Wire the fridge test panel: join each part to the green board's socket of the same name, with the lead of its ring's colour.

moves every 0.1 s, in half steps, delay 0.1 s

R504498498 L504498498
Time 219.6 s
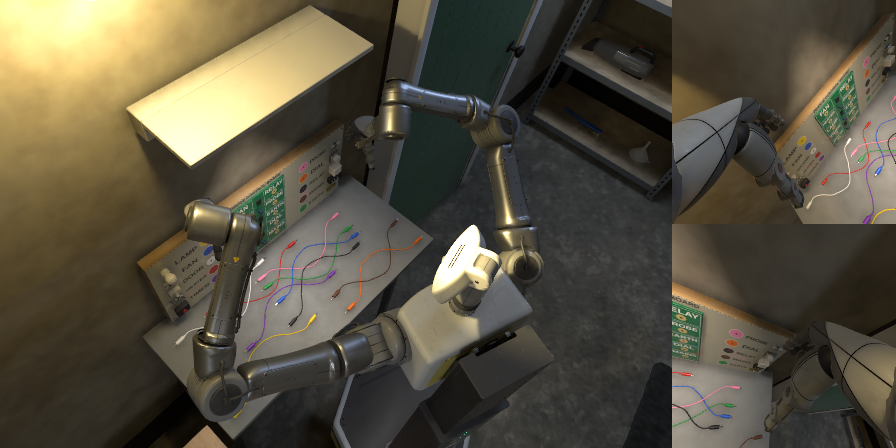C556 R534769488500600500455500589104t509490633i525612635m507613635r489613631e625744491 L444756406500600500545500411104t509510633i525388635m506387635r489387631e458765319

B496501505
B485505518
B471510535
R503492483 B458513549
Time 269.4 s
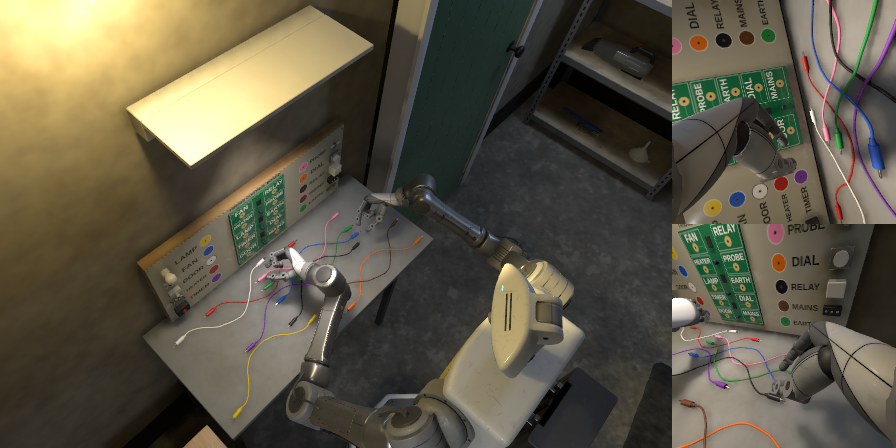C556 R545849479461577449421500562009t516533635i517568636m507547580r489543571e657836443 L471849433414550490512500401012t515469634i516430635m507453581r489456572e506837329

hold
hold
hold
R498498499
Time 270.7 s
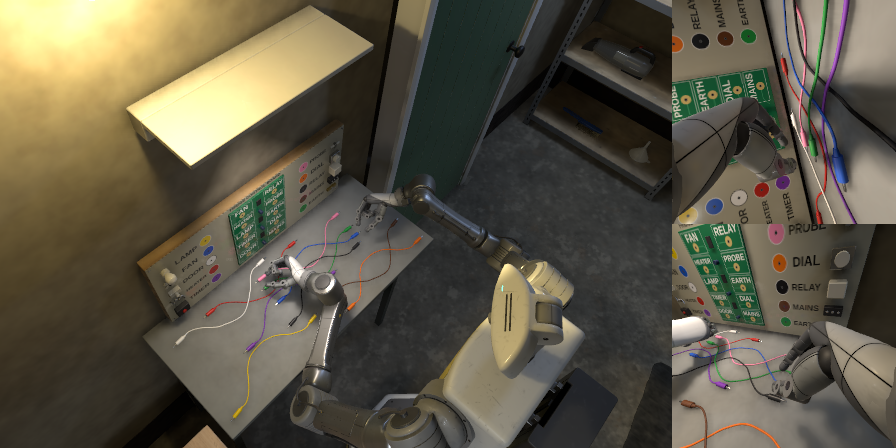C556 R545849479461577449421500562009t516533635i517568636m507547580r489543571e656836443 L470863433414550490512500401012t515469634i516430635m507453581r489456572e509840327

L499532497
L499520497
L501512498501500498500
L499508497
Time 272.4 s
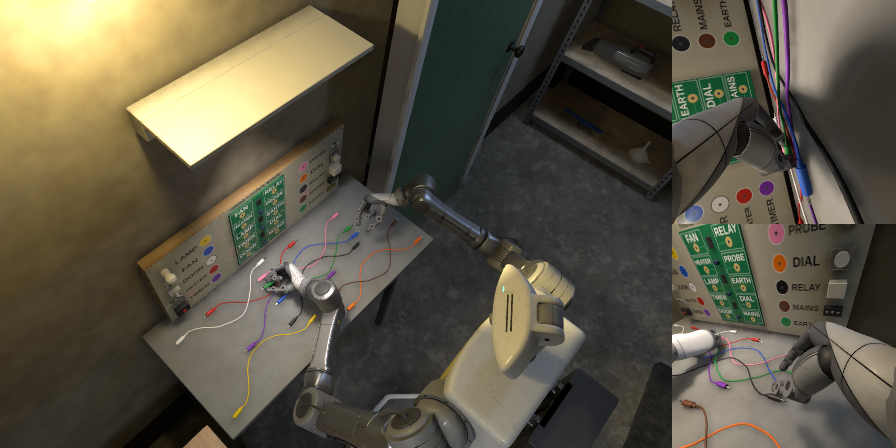C556 R545849478461577449421500562009t516533635i517568636m507547580r489543571e656836443 L470872432414551490511500401005t516465636i517435636m507453580r489456572e511841326

Lt502485495i502512495m500500498r500500498
Lt502478492i503519492m500500496r500500497
Lt503476491i504520491r500500497
Lt502477492i503517493m500500497r500500497
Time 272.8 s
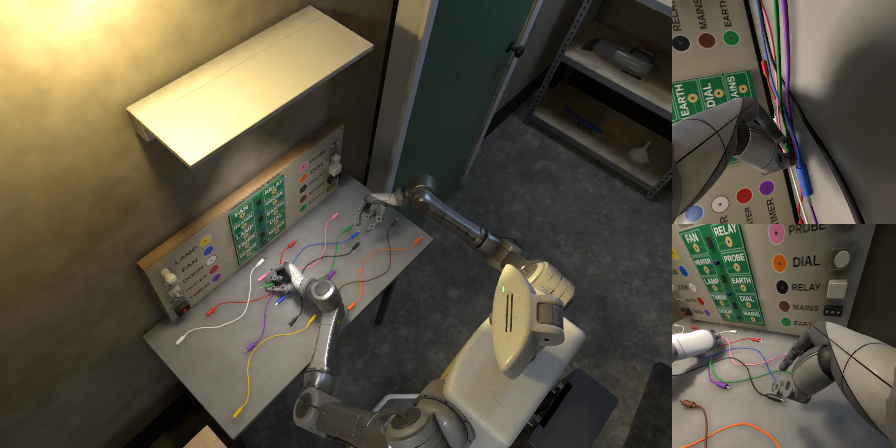C556 R545849478461577449421500562009t516533635i517568636m507547580r489543571e656836443 L470872432414551490511500401000t516463635i517439635m507453579r489456570e511841326

Lt502477491m500500497r500500497
Lt502478492m500500497r500500497
Lt502477491m500500497r500499497
Lt502478492m500500497r500499497
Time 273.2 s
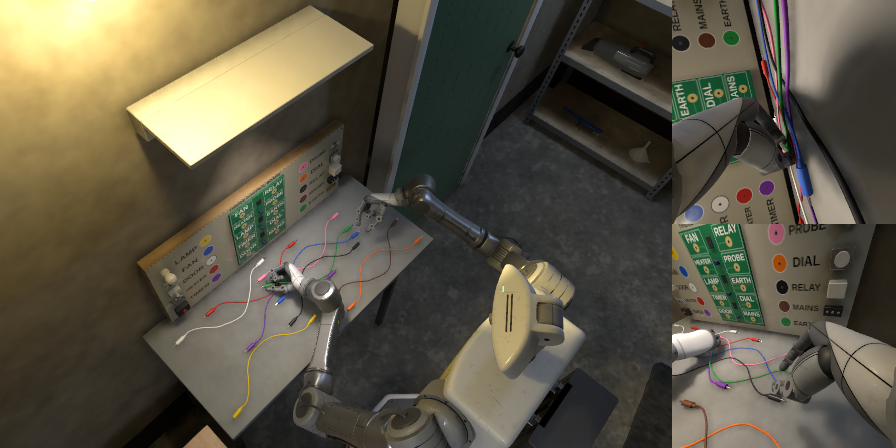C556 R545849478461577449421500562009t516533635i517568636m507547580r489543571e656836443 L470872432414550490511500401000t516462635i517440635m507453575r489456566e511841326

Ri500501500 Lt502477492m500500497r500499497
Rt500497500i500503500 L499498497t502478492m500500497r500499497
L499490497t502477491m500500497
L499478497t502478492m500500497r500499498
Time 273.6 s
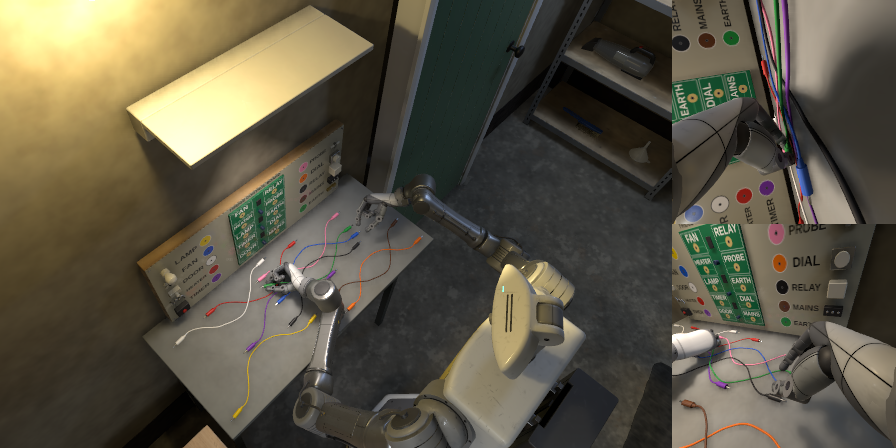C556 R545849478461577449421500562010t516532635i517569636m507547580r489543571e656836443 L470871432414551490511500401000t516462635i517439635m507453571r489455562e511841326

L502464497t502483494i502511496m500499497
L502450497t501489497i501507498r500499499
L503440499500502500500t501489497
L510432506500504500500t501489497e481482512
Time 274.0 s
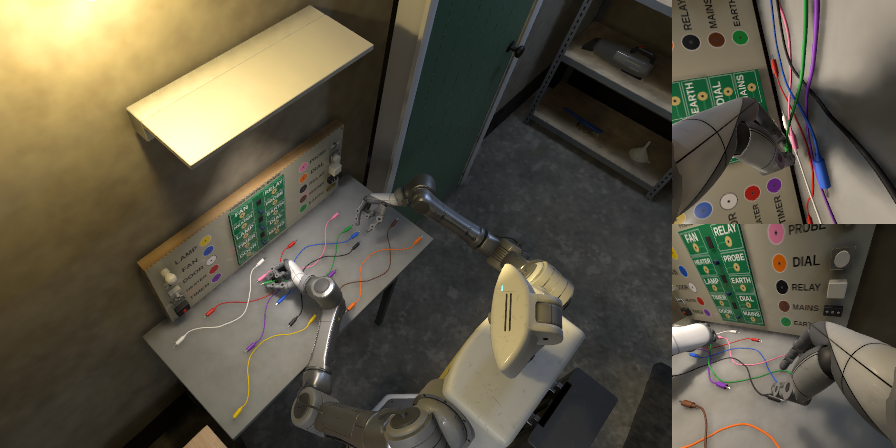C556 R545849479461577449421500562013t515530635i517571636m507547580r489543571e656836443 L470865432415551490511500401000t517461635i517438635m507452568r489454560e509841326

L520430514502508501500t501489497
L533432527504516500500
L544432536505522499500
L552432542507524500500
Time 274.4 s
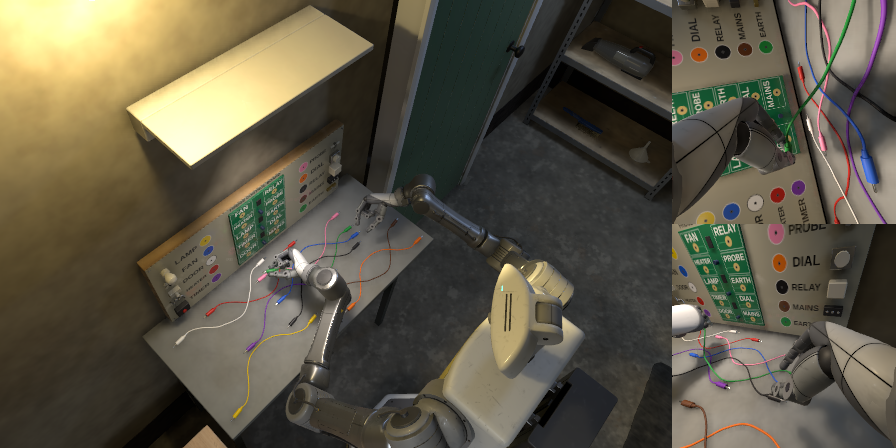C556 R545849479461577449421500562013t515530635i517571636m507547580r489543571e656836443 L474850436414551497504502400001t517461635i517438636m507451568r489453560e506837328

L554430546506526501500
L554432546506526501500
L552432545507526500500t501488496i502510497e484472530
L553434543507528500500t501489497i502509497
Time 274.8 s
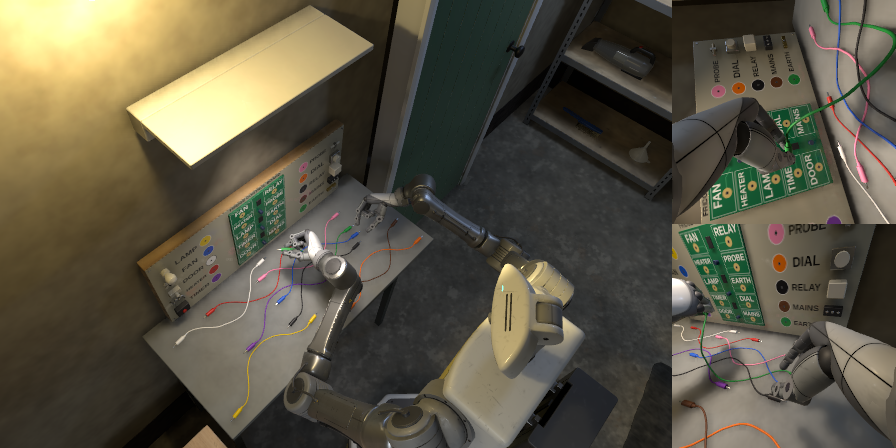C556 R545849479461577449421500562013t515530635i517571636m507547580r489543571e656836443 L485836448415550516485506401000t517461635i517438636m507451568r489453560e505833334

L553432543507528500500t501488496i502510496
L552432545507528500500t501490497i501509497
L552432545507528500500t501489496
L552432545507526500500t501488496i501509497
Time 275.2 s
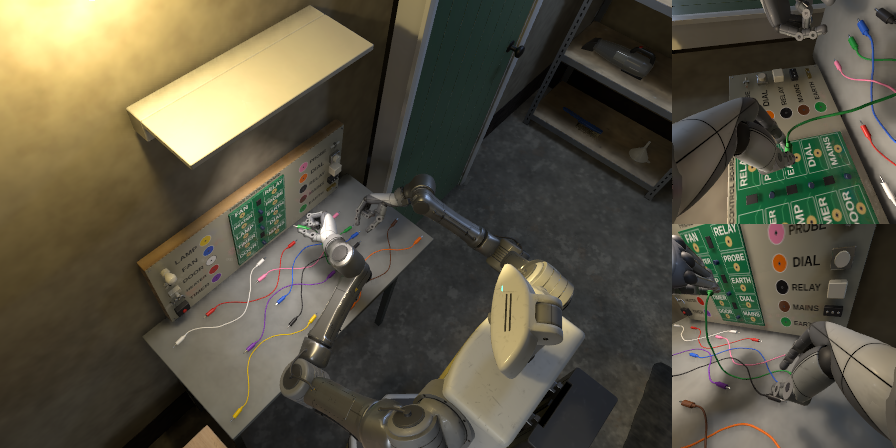C556 R545849479461577449421500562013t515530635i517571636m507547580r489543571e656836443 L497821459420549535465511407000t517461635i518438635m507451568r489453560e502827341

L552432545508526498500t501486496i501512496
L548432540505528499500t501489497i501510497
L542430532505528499500t501487496i502512496
L530424516505526499500t501484495i502514495
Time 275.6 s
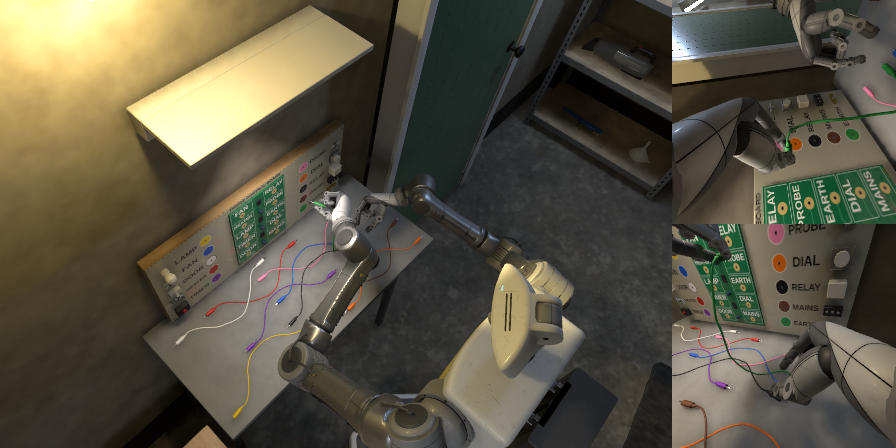C556 R545849479461577449421500562013t515530635i517571636m507547580r489543571e656836443 L509807470429547553447515416000t517461635i517438635m507452567r489453560e500818349

L518418497504526500500t502482494i503516494
L505412480503526499500t502480493i503517493
L494410466501524498500t502479492i503519492
L490408462500524500500t502479492
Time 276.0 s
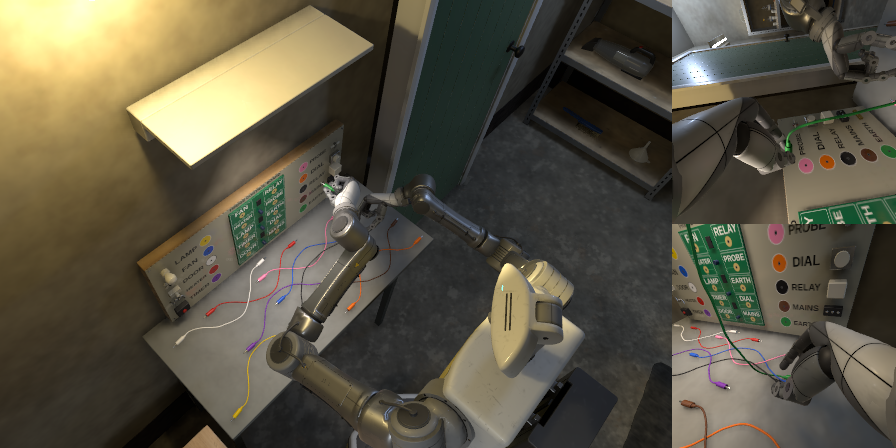C556 R545849479461577449421500562013t515530635i517571636m507547580r489543571e656837443 L514790472441546567432517428000t517461635i517438635m507452567r489453560e492807351

L490408462500524500500t502479492
L493408465498520499500t502479492
L493412473498516499500t502479492
R499498497 L495418481500512500500t502479492
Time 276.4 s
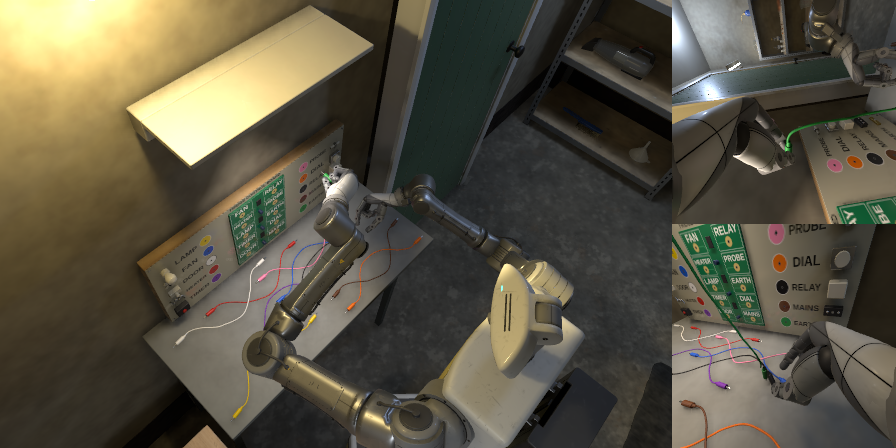C556 R545849478461577449421500562013t515530635i517571636m507547580r489543571e656837443 L513770465453546575421517441000t517461635i517439635m507452567r489453560e480790345

R498500496 L498428487t502482493i503516494
R491508492 L500456493t501488496i502510497
R484516488 L499490497t500490497i501508498
R475524483 L499526497t500490497
